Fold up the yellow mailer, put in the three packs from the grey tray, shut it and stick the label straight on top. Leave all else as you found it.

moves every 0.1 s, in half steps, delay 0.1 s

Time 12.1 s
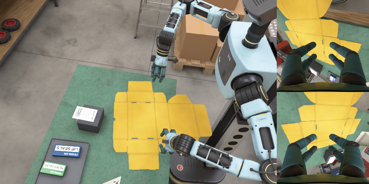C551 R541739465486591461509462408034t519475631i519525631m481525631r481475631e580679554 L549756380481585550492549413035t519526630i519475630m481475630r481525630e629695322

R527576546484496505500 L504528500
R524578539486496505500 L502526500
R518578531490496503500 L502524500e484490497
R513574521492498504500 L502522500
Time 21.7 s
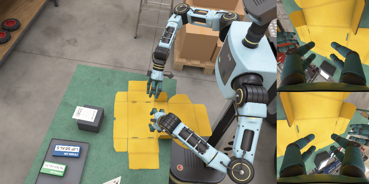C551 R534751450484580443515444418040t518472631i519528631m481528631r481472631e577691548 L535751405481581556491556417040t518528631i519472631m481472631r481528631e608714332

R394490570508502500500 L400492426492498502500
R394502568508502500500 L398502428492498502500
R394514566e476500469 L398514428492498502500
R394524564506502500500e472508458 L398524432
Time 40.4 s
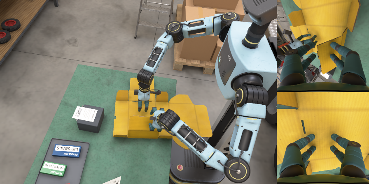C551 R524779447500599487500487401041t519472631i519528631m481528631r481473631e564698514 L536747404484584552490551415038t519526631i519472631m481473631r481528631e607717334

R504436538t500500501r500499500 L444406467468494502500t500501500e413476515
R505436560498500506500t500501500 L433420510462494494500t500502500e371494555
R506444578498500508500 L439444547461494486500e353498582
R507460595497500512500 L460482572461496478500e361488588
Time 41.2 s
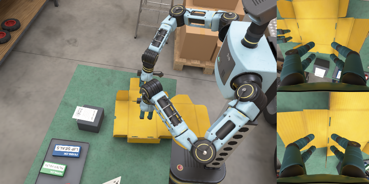C551 R526765470490598483501483401041t519471631i519528631m481528631r481472631e570689539 L524738410497599516499516401040t519528631i519472631m481472631r481528631e576709348

R530490602489498511500 L506632508
R541496598485498509500e589486591 L504634498500500500500
R547504595483496509500e594486581 L502632496
R545518583482496507500 L502622496e527540514
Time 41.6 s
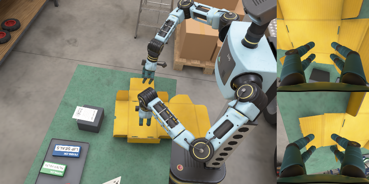C551 R530763487483596476504477403041t519471631i519528631m481528631r481472631e583687555 L524760412501599513500513401040t519528631i519472631m481472631r481528631e577714351

R540532568484498507500 L504608496
R528544544 L504588496
R517546523 L502566496
R506534506498498500500 L502542496
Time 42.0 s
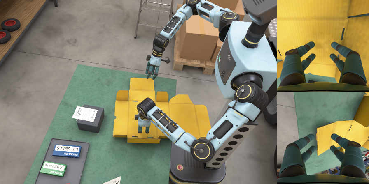C551 R536768497480593468506468405041t519471631i519528631m481528631r481472631e596686565 L525777412501599514500514401040t519528631i519472631m481472631r481528631e581719353

R502518500
hold
Lr500502501
R500500498 Lt500502501r500503501
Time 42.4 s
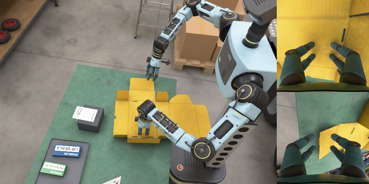C551 R537772498480592467507468406041t519471631i519528631m481528631r481472631e596688565 L525780411500599513500513401039t519527630i519472631m481472631r481526630e582720353

hold
Lr500504501
Lt500503502
hold
R498500496 Lr500505502
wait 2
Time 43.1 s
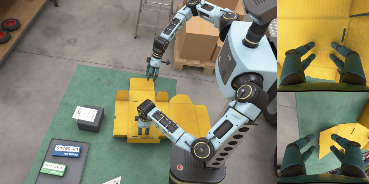C551 R537772498480592467507468406041t519471631i519528631m481528631r481472631e596688565 L525779411500599512500512401040t519528631i519472631m481472631r481527631e581720354

R500498498 Lt500503501
Lr500505501
hold
R500502498
R498510496 Lt500503501
R498522492508502500500 Lt500504501
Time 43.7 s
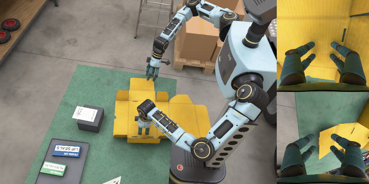C551 R537772498480592467507468406041t519471631i519528631m481528631r481472631e596688564 L525779412500599512500512401040t519528631i519472631m481472631r481528631e581720354

R499536484524506499500
R499534478532506500500 Lr500505501
R497522474530506500500 Lr500505501
R497506474522504501500
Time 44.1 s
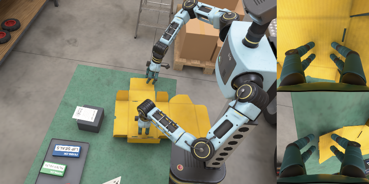C551 R536777496480596479505479402041t519471631i519528631m481528631r481472631e591691561 L525779412500599512500512401040t519528631i519472631m481472631r481528631e581720354

R499500474
R501496476
R501494476 Lr500506501
R499486478
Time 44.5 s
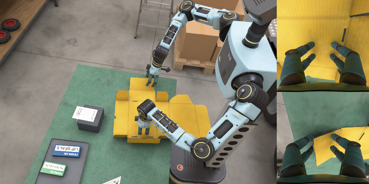C551 R536778492479597486503486401041t519471631i519528631m481528631r481471631e587692557 L525779412500599512500512401040t519528631i519472631m481472631r481528631e581720354

R499478480
R499470478
R502464472
R500460460494500498500
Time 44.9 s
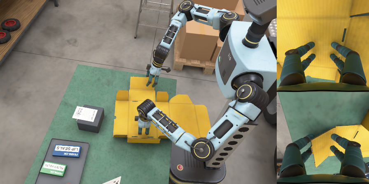C551 R536774489479597486503486401041t519471631i519528631m481528631r481471631e585692556 L525779412500599512500512401040t519528631i519472631m481472631r481528631e581720354

R499462448486498495500
R499472440478496493500r500502499e487494489
R499488438472494494500
R499490444472494498500r500503499
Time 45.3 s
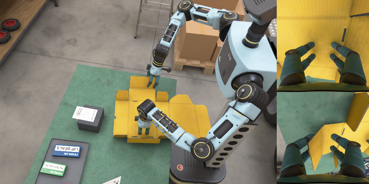C551 R536768481482596478504478402041t519471631i519528631m481528631r481470631e583690555 L525779412500599512500512401040t519528631i519472631m481472631r481528631e581720354

R501482454472494500500
R502462458474494501500t500501500r500505500
R501446452474496501500i500498500m500498500r500503500
R502436436476496499500t500506499i500493499m500493499r500506499
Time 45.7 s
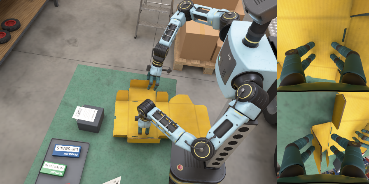C551 R536764473484591463507464407043t519469631i519528631m481528631r481470631e583691555 L525779412500599512500512401041t519529631i519472631m481472631r481529631e581720354

R500438422476496499500t500507499i500491498m500491498r500507499 Lr500505500
R501448410476496499500r500507499 Lt500503500
R501464404478496501500t500499501i500505501m500505501r500498501
R501484402480496501500t500499501i500508501m500507501e464514458
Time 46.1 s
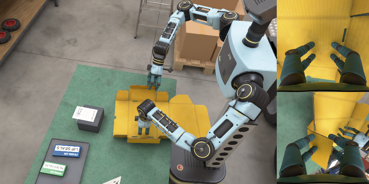C551 R536754461485586451509452413033t518473630i519521630m481522630r481477630e582690553 L525779412500599512500512401041t519529631i519472631m481472631r481529631e581720354

R501502406482498501500t500498501i500508501m500508501r500495501 Lt500502501
R499500438i500505500 Lt500499500i500504499m500504499r500498500
R501486486498500502500m500503500 Lt500495499i500509498m500509498r500492499
R502464534506502504500i500499500m500501500 L502504500t500493499i500512497m500512497r500489498
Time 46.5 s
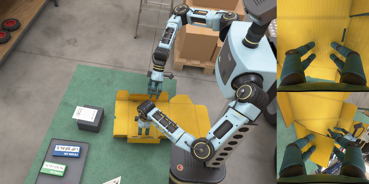C551 R537753447486582444510445417044t518470631i519530631m481531631r481472631e576692546 L524780411500599512500512401037t519527630i519474631m481473630r481527630e581720354

R504448568514502505500m500499500 L502492504t500496500i500506499m500506499r500493499
R518438577520504505500t500501500i500498500m500498500 L507476510t500499501i500500501m500500501r500498501
R538430566526506505500t500502500m500497500 L515460511502500502500t500506502i500490502m500491502r500508502
R562446530530506504500m500498500 L533454510500500506500m500491502
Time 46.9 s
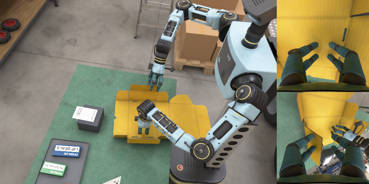C551 R537744457483585451510452413043t518471631i519529631m481530631r481472631e579688552 L525778412500599513500513401027t519523630i519480630m481480629r481521629e582720353

R575480484536508502500 L554460507499500512500
R573524448540508498500e428492418 L572470506499500516500
R560560429540508498500e414508385 L584478503499500518500
R548582429536508500500 L590484503499500516500
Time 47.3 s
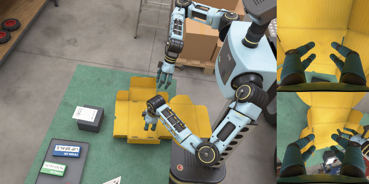C551 R549742456480593469506470405041t518472631i519529631m481529631r481471631e576683549 L533771413493599513499513401040t519528631i519472631m481472631r481528631e585719349

R538596438530506502500t500499500 L592490505499500516500
R531602452522504501500 L588498507499500514500
R524602467 L578506506499500512500
R517596481 L566512504500500508500
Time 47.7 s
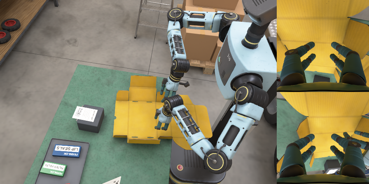C551 R555758446479597486503487401041t518471631i519529631m481529631r481471631e565688530 L548770414483598512498512401040t519528631i519472631m481472631r481528631e593719342

R511584489 L554518503500500506500
R506562494500500500500 L540516502
hold
hold
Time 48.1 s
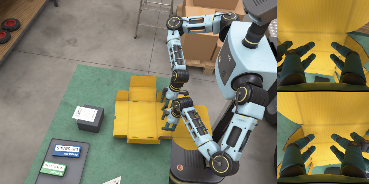C551 R556772443479597488503488401042t518471631i519529631m481529631r481471631e565696524 L556773414480597512498512401040t519528631i519472631m481472631r481528631e599718339

R502502502
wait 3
R502500502
R504500504
hold
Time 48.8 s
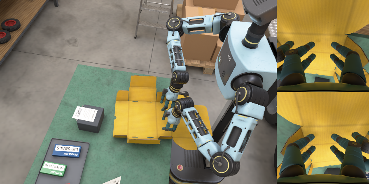C551 R556773443479597488503488401042t518471631i519529631m481529631r481471631e566697523 L556773414480597512498512401040t519528631i519472631m481472631r481528631e599718338

hold
hold
hold
R502516502 L502516498
R502532500e502510492 L502532496
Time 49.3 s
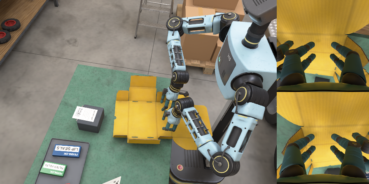C551 R556773444479597488503488401042t518471631i519529631m481529631r481471631e566697524 L556773414480597512498512401040t519528631i519472631m481472631r481528631e599718338

R502542500 L502540494
R502536502 L504536496
R502524508500502502500 L502524502500502502500
R501510516500502504500 L499512512500502504500
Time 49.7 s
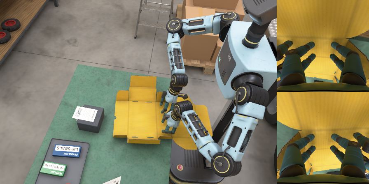C551 R556778444479597488503488401041t518472631i519529631m481529631r481471631e566699522 L557778413480597512498512401040t518528631i519472631m481472631r481528631e601719338

R500510528500504504500 L496510528502502504500
R498508540500504504500 L492510542502504504500
R495508556500506504500t501494501 L487510559504506504500
R492506570498508504500t501492502 L484510571504508506500t500495500
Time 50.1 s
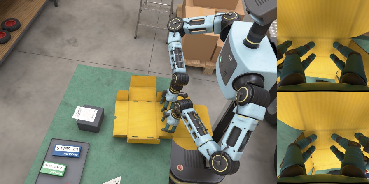C551 R557779447477597489501489401035t518478630i519529631m481529631r481471631e567699525 L556778417479597511495510401045t519533631i519472631m481472631r481528631e599721341

R491506582498510504500t501490502 L481510583506508506500t500493500
R491506588500510504500t500488502 L481510589506508506500t500491500
R491506590500510504500t500488502e530482568 L481510591506508506500t500492500
R491508592502510506500t500488502e534480568 L481510593506510506500
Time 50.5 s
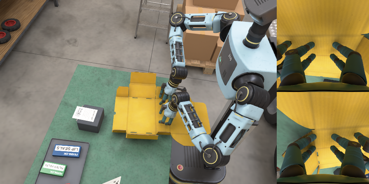C551 R555779460475596489496488401037t519476630i519529631m481529631r481472631e571697535 L553778429477597512490510401043t519531631i519472631m481472631r481528631e594727351

R491508592500510506500t500488502e538480566 L481510593506510506500t500493501
R489508592500510506500 L481508593506510506500
R491508588500510504500t500488502 L481508589506510506500
R489508582500508504500 L481510583506508504500
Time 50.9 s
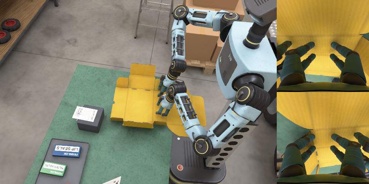C551 R554778474471595491491488401040t519473630i519529631m481529631r481472631e576694546 L550778443475596513485510402039t519527631i519472631m481472631r481528631e589731363

R492508572500508504500t500489502 L484510573506508504500
R493510562500506506500t500490502 L487510561506506504500
R495510548 L489510547506504506500t500498500
R496510536500504504500 L492510536506504506500
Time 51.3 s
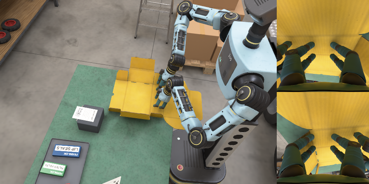C551 R552778485469595493487488402042t518471631i519529631m481529631r481472631e583691554 L547778454474595515480510403038t518526631i519472631m481472631r481528631e585732374

R497510522500502504500
Rt501490502 Lt500499501
R498510508 Lt500500501
Lt500500501
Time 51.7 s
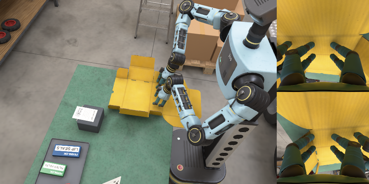C551 R552778487468594494486489402042t519471631i519529631m481529631r481472631e585690557 L547778457473595516479510403038t518526631i519472631m481472631r481528631e584732376

Rt500491502 Lt501501501
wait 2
Lt500501501
R502504502 L502504500t500502501
R508488494498500498500 L508488492502498498500
R523482481496498492500t500490501 L525482479501496490500
R544482466495494480500 L548480465499494478500
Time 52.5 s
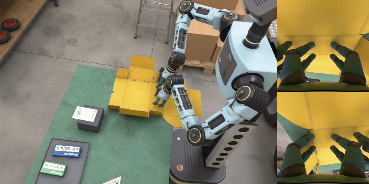C551 R552778487468595494486489402043t518470632i519529631m481529631r481472631e586690557 L547778457473595516479511403039t519527631i519472631m481472631r481528631e585733376

R558492457494492472500t500503499 L567492456498494472500
R561510455494492470500t500508499e475502477 L569510456498494470500t500500499
R548524467495494474500t500508499 L556524467497494474500
R533532480 L537534480499496482500
